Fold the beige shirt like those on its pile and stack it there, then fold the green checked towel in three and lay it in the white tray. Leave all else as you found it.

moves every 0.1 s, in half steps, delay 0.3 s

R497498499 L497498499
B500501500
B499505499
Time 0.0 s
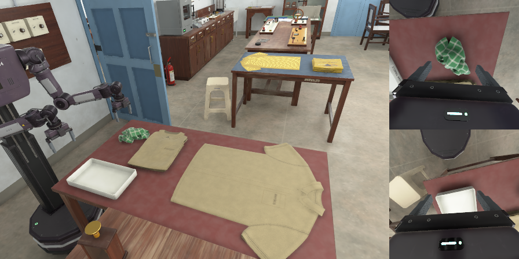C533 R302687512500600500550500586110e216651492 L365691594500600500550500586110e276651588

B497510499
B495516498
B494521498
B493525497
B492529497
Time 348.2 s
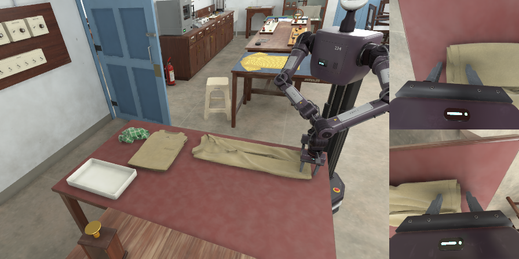C533 R649730511483594470593505463058e631647603 L637731483495600501407495537058e701619474

hold
R501500502500502500493 L501502502500500500494
hold
R501500502500500500500
hold
hold
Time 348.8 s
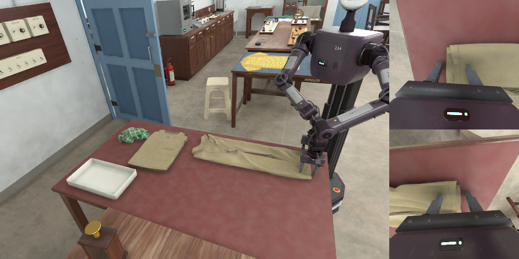C533 R649730511482594470593505463058e631647603 L637731483495600502407495537057e701619474

hold
R501500504500500500492 L505502502499500498492
R498500505 L501502504
R495500504499500498492 L500502504499500498490
R493500505 L498502505500500500490
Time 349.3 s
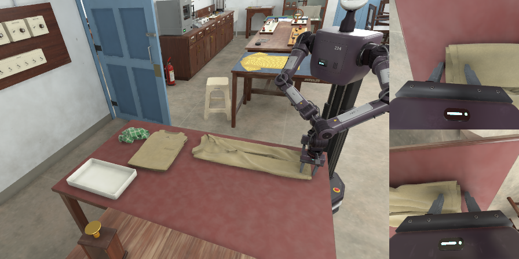C533 R648730511482594470593506463045e631647603 L637731483494600502407494537045e701619474

R494502507500500500490 L498502505499500498492
R491502505500500500490 L496502506
R493502505499500498492 L495504504499500498493
R491502505 L494504507
R490502508500500500492 L496504506500500500492
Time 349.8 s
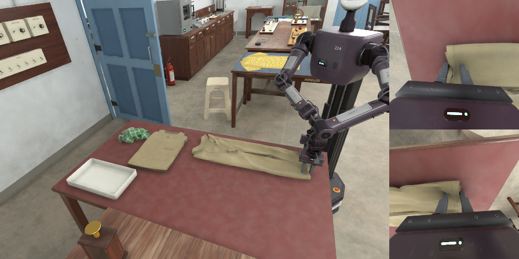C533 R647730512482594470593506463026e630647603 L635731483495600502407494537027e700619474

R488502509 L493504505
R489504506500500500493 L496504506499500498495e483498506
R489504506500500500493e494492496 L494504507
R490504508 L491504505
R489504506 L491504505
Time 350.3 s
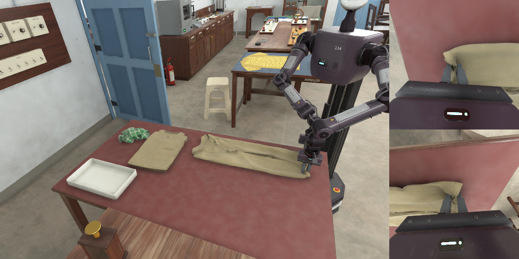C533 R645730512483594470593505463007e629647605 L633731484495600502407494537008e698619475

R489504506 L489504506
R490504508
R492504507 L493504505
hold
hold
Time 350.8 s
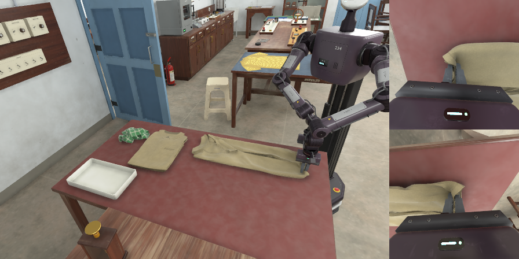C533 R644730513483594469593505463004e627646605 L632731485496600502407495537007e695619476

hold
R490494508 L491494505
R485482510 L486482507
R484474508 L485474510500500500495
R488472509 L488468509
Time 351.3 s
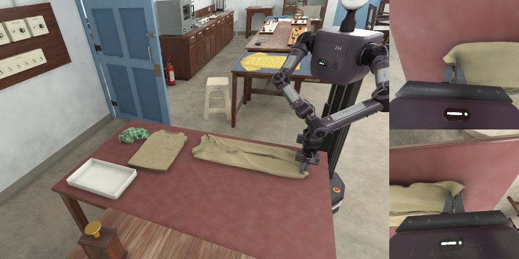C533 R642729514483594470593505463004e627646606 L631730485496600502407495537007e695619476

R490472508499500498500 L490468508499500498500
R492472507 L492470507
R489474506 L490472508
R488478507 L489474506
R493484505 L493482505
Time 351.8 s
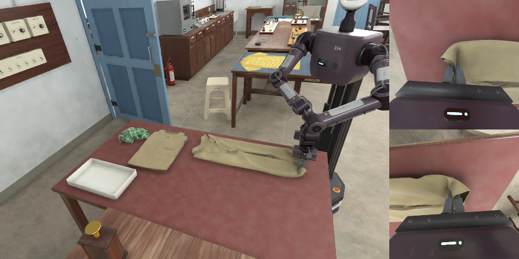C533 R639722515484594469593504463004e624645609 L627723487497600502407496537004e693616476

hold
hold
hold
hold
R486486509 L486486509
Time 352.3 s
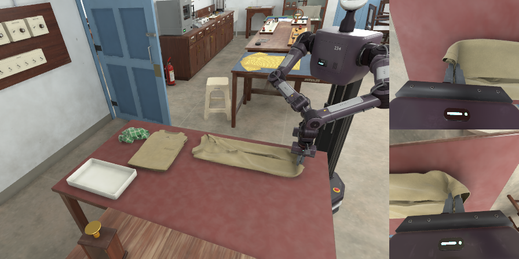C533 R637719516484594469593504463004e623644609 L625719487497600502407496537004e693614476

R471474515 L471472515
R466468517 L466466517
R466468519 L468470516
R468468516499500503500 L468470516
R469470516e479482512 L468468516499500503500
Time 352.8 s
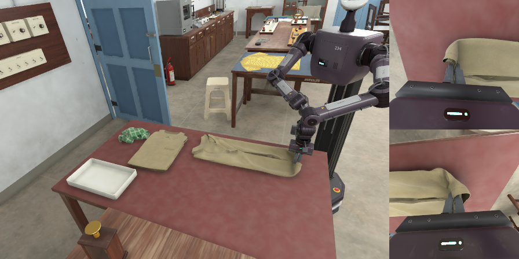C533 R632715518484594469593504463004e620643612 L620715489497600502407496537004e689613478

R468468516 L468466518
R468468516 L468468516
R466470517499500503500 L468468516
R466468517 L468468518501500502500
R468466516 L468466516
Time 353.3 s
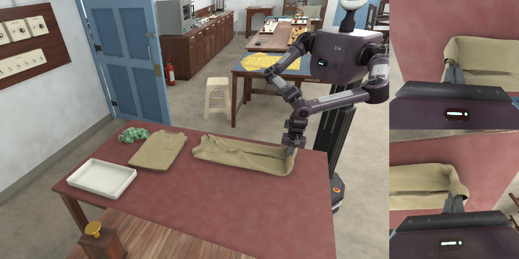C533 R623706522483593469593505463004e614639616 L611706493496600501407495537004e682610481

R469466516 L469466514501500502500
R469466516501500502500 L470466517
R468466516 L469464516501500502500e469476524
R468464516499500503500 L468464516e470468528
R469464516499500503500e480468510 L468464516501500502500e468474529
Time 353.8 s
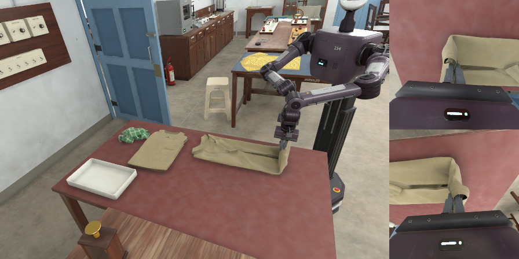C533 R612696526481593468593506463004e610635620 L601697497494600502407494537004e675607486

R468466516501500502500e475456507 L470464517501500502500e471476532
R467464514501500502500e477454508 L471466515e471476530
R469464516501500502500e478456510 L469464516501500502500e469480537
R473468514499500503500e482458509 L471466515
R483480511e489474506 L485480510499500503500
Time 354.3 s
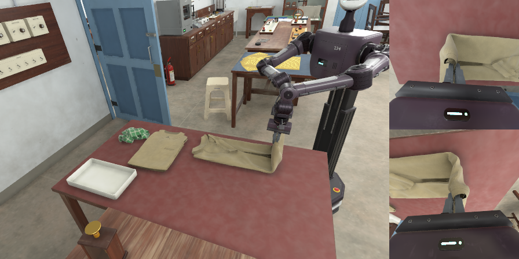C533 R603688529480593468593508463004e605626624 L592688501493600503407492537004e668599492

hold
L504498500
hold
hold
hold
